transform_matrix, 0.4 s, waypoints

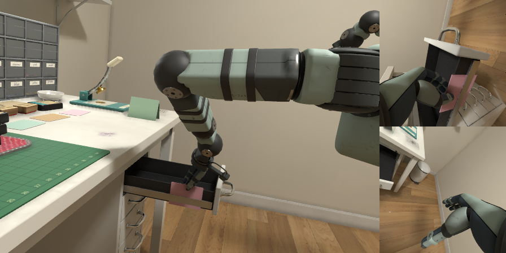R 439 -271 929, 0 0 -100, 100 0 0, 81, tips 13 -10 103, 18 89 104, 3 90 105, -11 90 102. L 507 178 578, 28 30 -91, -64 77 6, 15, tips 13 -24 105, 18 -54 105, 3 -50 106, -11 -47 102. Camera -183 707 954, 79 -57 -21, -56 -82 12
right matrix: -0.001 1.000 -0.002 0.439 1.000 0.001 0.000 -0.271 0.000 -0.002 -1.000 0.929; gripper: 0.081; thumb: 0.013 -0.010 0.103; index: 0.018 0.089 0.104; middle: 0.003 0.090 0.105; ring: -0.011 0.090 0.102
left matrix: -0.720 -0.636 0.278 0.507 -0.562 0.769 0.304 0.178 -0.408 0.063 -0.911 0.578; gripper: 0.015; thumb: 0.013 -0.024 0.105; index: 0.018 -0.054 0.105; middle: 0.003 -0.050 0.106; ring: -0.011 -0.047 0.102

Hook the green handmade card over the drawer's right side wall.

right matrix: -0.001 1.000 -0.001 0.439 1.000 0.001 0.000 -0.271 0.000 -0.001 -1.000 0.929
left matrix: -0.703 -0.644 0.302 0.506 -0.566 0.764 0.310 0.178 -0.430 0.047 -0.902 0.721; gripper: 0.042; thumb: 0.013 -0.012 0.105; index: 0.018 -0.066 0.105; middle: 0.003 -0.066 0.106; ring: -0.011 -0.066 0.102
